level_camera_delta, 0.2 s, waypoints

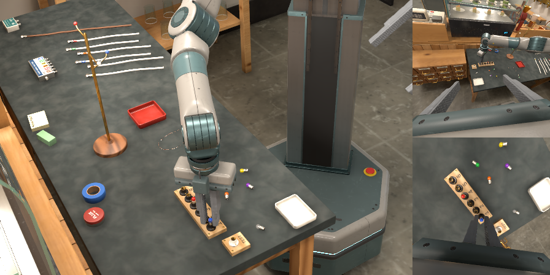R -71 1054 982, 0 100 0, 96 0 -28, 18. L 325 693 1038, -73 68 -9, -35 -26 90, 128. Camera 1898, -5 64 77, 100 8 0

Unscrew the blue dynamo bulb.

R499500500500569500500 L500500500500500500500
